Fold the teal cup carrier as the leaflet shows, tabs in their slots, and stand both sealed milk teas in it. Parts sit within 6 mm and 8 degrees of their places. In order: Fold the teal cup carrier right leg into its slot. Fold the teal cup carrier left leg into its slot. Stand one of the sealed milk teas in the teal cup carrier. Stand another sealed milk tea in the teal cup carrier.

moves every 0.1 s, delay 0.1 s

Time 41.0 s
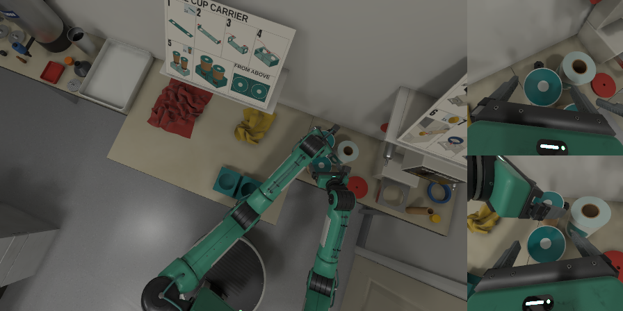C579 R599760289502571571600500497107e587763168 L603759316557577531547500412107e510746235

R499522504 L503522503
R499520505500500500497 L504520503500500500497
R499516505 L505516502
R499512505500500500497 L504512501500500500497
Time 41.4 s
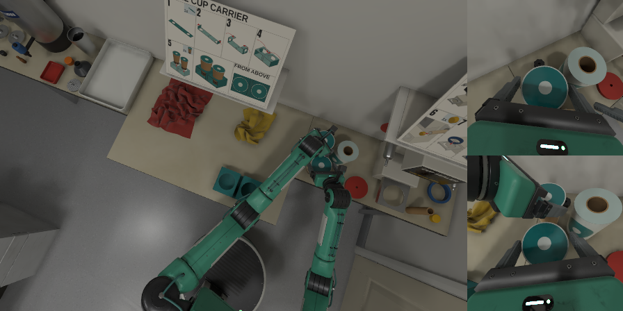C579 R598768291502571570600500497101e585765167 L605768318557577530547500412101e510746235

R499506503 L502505500
R499501500501500500497 L500501499501500500497
L499498499
R500498499500500500497 L499498499500500500497
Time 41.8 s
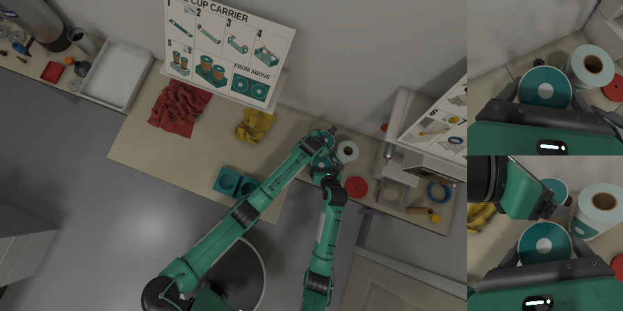C579 R598772293502571571600500497095e584765168 L606772318556577531547500412095e510745235

L499498499
R499498499500500499497 L499498499500500500497
hold
hold
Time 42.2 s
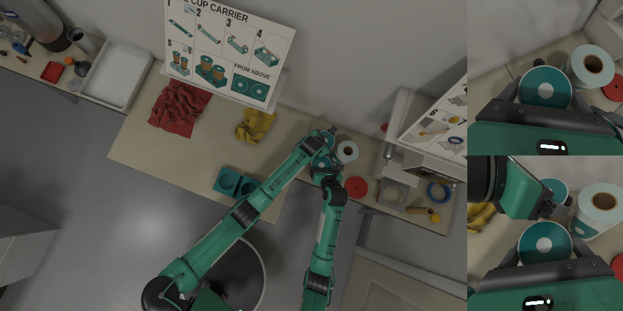C579 R598772293502571571600500497093e584765167 L606772318556577531547500412093e510745236

R500498499 L499497498
hold
hold
R500488498 L499486499
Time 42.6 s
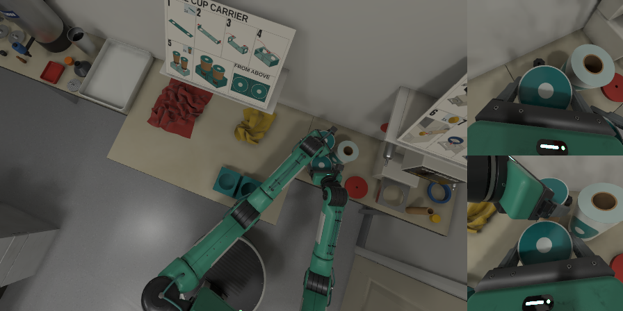C579 R598772293502571571600500497093e584765167 L606772318556577531547500412093e510745235

R500477495 L499473499
R501465486 L499458499
R503461476 L498450497
R506461468 L499444497
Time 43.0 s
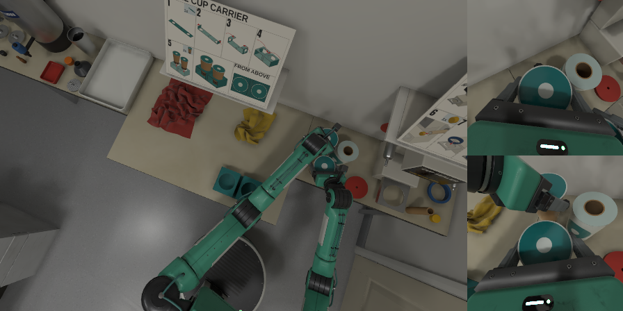C579 R599763289502571571600500497093e586764167 L606761319556577530547500412093e511743236

R508465464 L497447496
R509469464 L487452492
R510471466 L475460487
R509475471 L464475481e494524491
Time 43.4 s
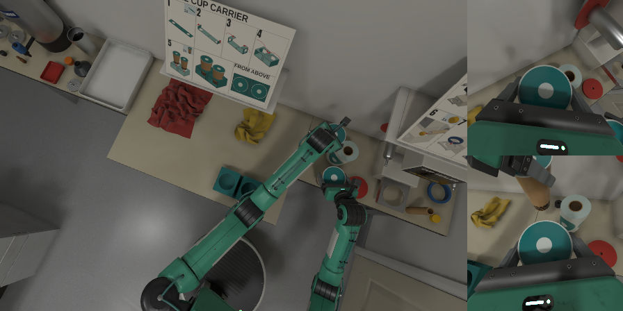C579 R603749275502571571600500497093e592765162 L603740316556577531547500412093e513736238

R507481477 L457487476
R503489487 L454495474
L454496474
L455497475
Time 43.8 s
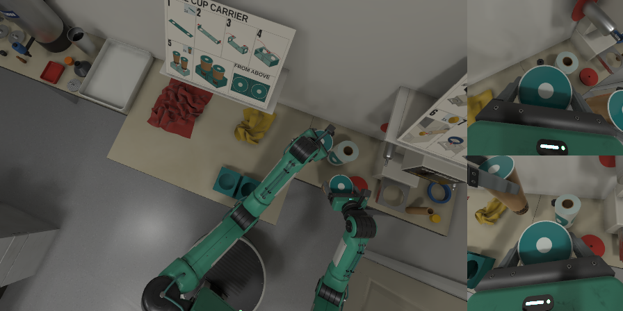C579 R605743267502571571600500497093e596765159 L586735307557576531547500412093e509749233

L456497476
L463497479
L472497483
L485498490
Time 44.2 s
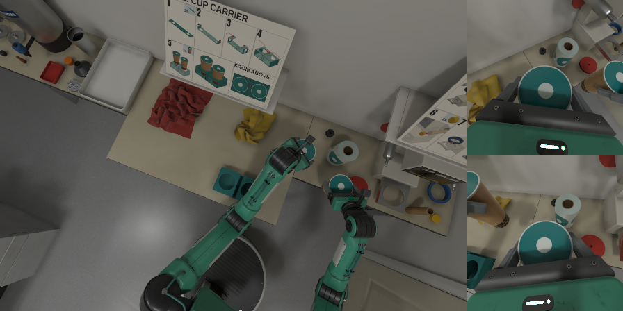C579 R605743268502571571600500497093e596765159 L569734298557576531547500412093e503761229

hold
hold
hold
L498498499
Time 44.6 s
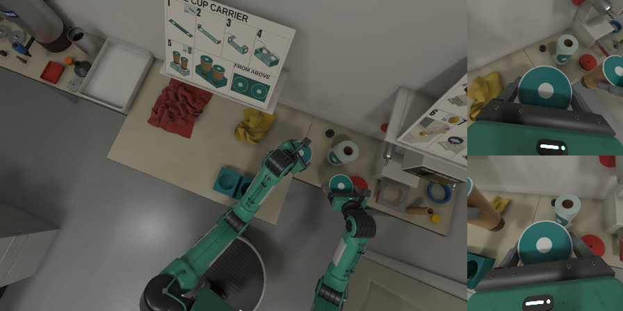C579 R605743268502571571600500497093e596765159 L567734297556577531547500412092e502762229

R499497498
hold
R499497497 L498498499
hold
hold
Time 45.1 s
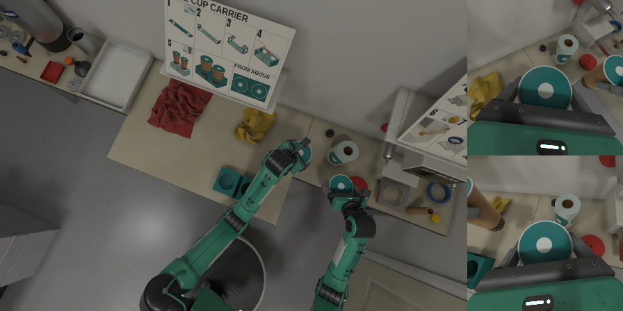C579 R605743268502571571600500497093e596765159 L567734297556577530547500412092e502763229

hold
B498501501
B491505504
L497497498 B481511508
B470517512
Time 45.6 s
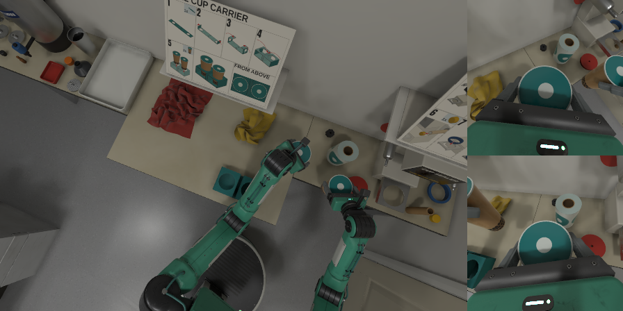C579 R604744268502571571600500498093e594765159 L565735297556577531548500412092e500763228

B461522516
B454525519
R499497499 B448528522
B444530523
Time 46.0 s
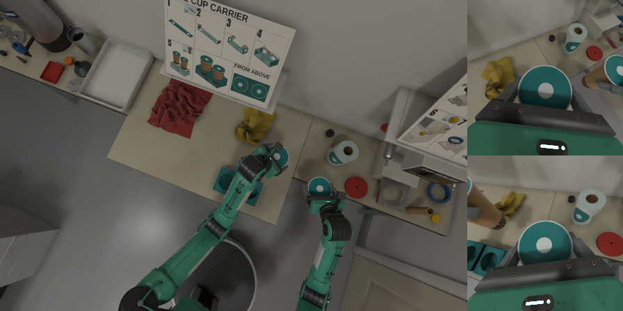C579 R580743265499571571600500502093e576765156 L540734293555577533552500414092e479763221

B442532524
B442532524
B443531524
B447529522
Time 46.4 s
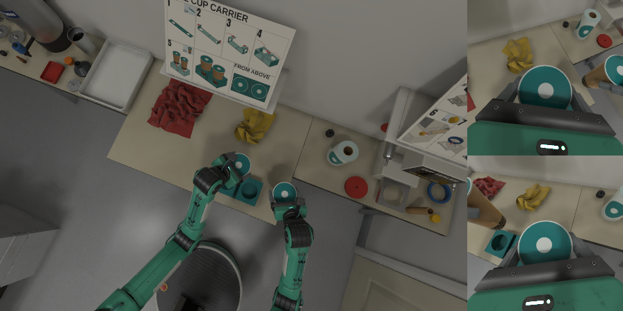C579 R545743260494571570600500509093e549765151 L503734284552577537558500418092e447763209

B453526520
B460522517
B469517514
B479512509
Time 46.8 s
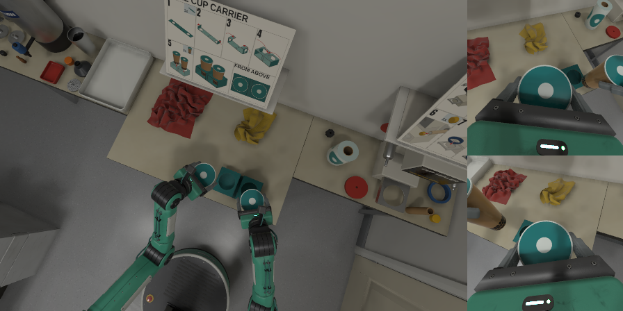C579 R513743252489571570599499515093e523765144 L469734274550577540563500422092e417763195

B489506504
hold
hold
hold
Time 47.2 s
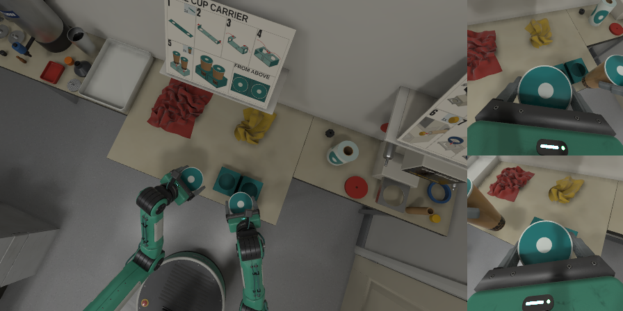C579 R507743251489571570599500517093e520765142 L463734272549577541564500423092e414763193

hold
hold
hold
hold
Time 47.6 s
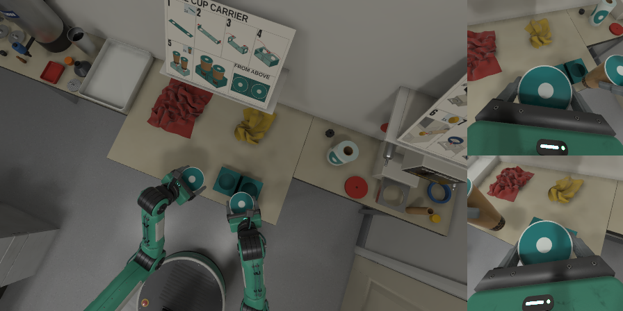C579 R507743251488571570599500517093e520765142 L464734272549577541564500423092e414763193

R500498499500499500500 L501498499500501500500
R501498502500495500500 L507501498500505500500
R503500505500491500500 L515505498500510500500
R506502509501486500500 L525510499500516500500
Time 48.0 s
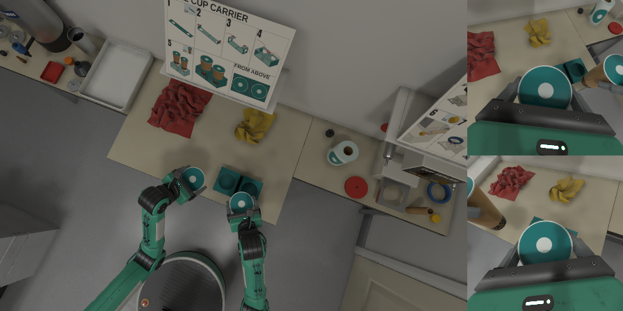C579 R508743251486571569598500520093e520764143 L465735272550577539561500421092e414763193

R508504512501481500500 L533513499500522500500
R509504515500478500500 L538515499500525500500
R509505516500476500500 L540516499501526499500
R509504514500477500500 L538516499501525499500
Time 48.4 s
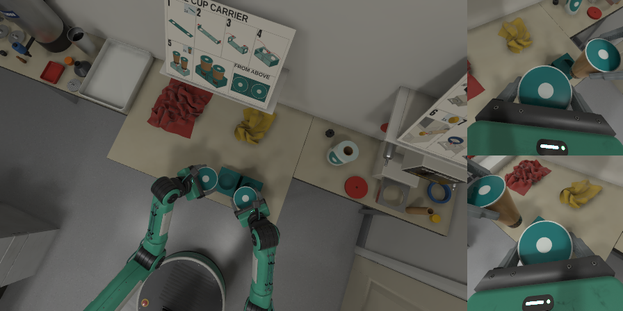C579 R511747258466571562587500549093e525756147 L481742272561577519531500405093e415758196

R509503511501480500500 L534514498500523500500
R507501509501484500500 L527510498500519500500
R504500506500488500500 L518506498501514499500
R501498502500493500500 L508502499501508499500
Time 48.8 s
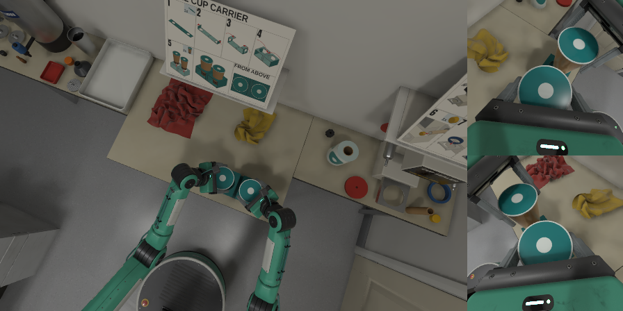C579 R515749263451570551572500569093e526748151 L494749272564577501502499400092e417751200

hold
hold
L499496498
hold
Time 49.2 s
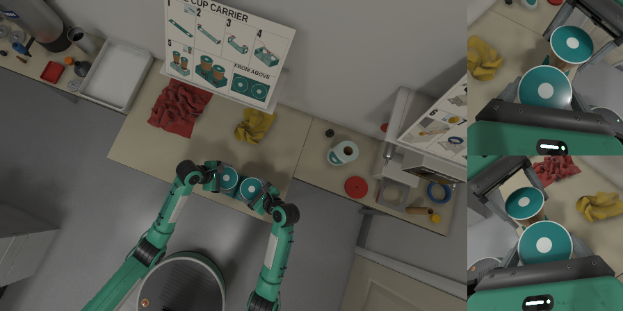C579 R515749264447570548567500574093e526745153 L496750272564576497495500400092e418749201

hold
R499498499
L499496499
R498498499
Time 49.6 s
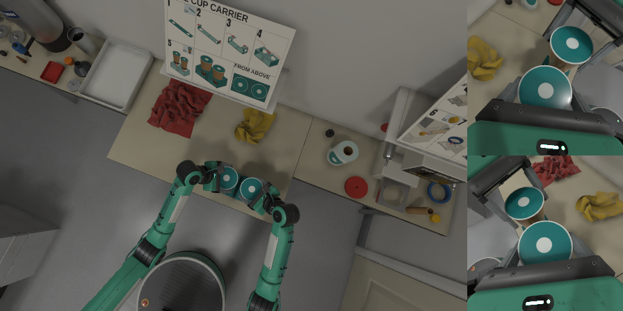C579 R516749264448571548568500574093e526745153 L497750272564577497495500400092e418749201

hold
hold
hold
R501506498 L500507497
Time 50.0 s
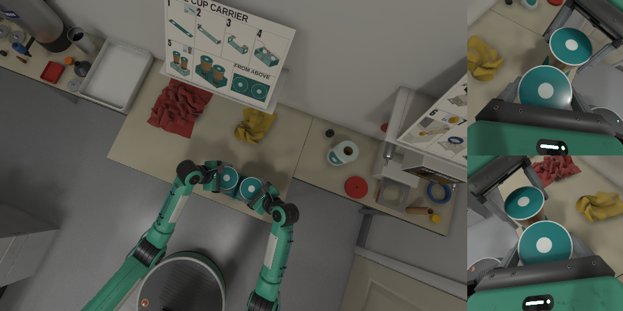C579 R515750265448571548568500574093e525745153 L497750272564577497495500400092e418749201

R503516497 L501516496
R502523497 L501522497
R500524498 L499523498
R499524499 L498524498500500500500
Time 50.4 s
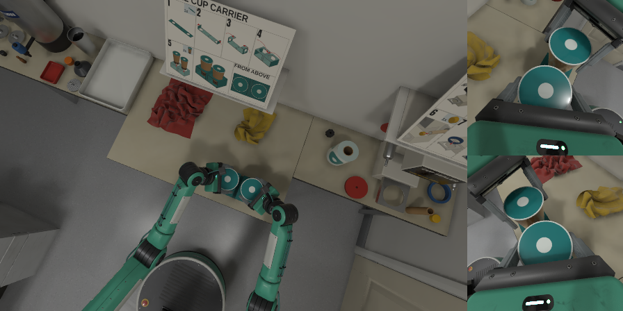C579 R516758264448570548568500574093e525748152 L498758272564577497495500400092e417752199

R499524498 L498524498
R499521498 L498521499e501505496
R499518498 L498516499e501503497
R499511499 L499511498
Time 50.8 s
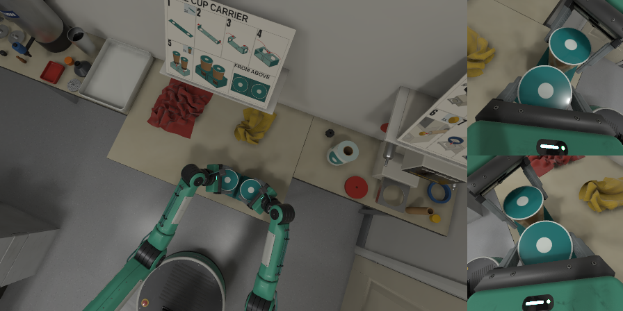C579 R516769264448571548568500574093e524753150 L497768272564577497495500400092e416756197

R499506498 L499505498
L498501498
R500500498
hold
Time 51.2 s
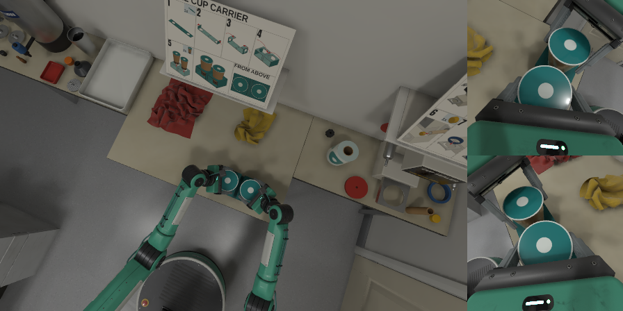C579 R516771264448570548568500574093e523754149 L497771271564576497495501400092e416757196

hold
R499501499500500500515 L499500499500500500515
R499500499
R499498499 L499498499
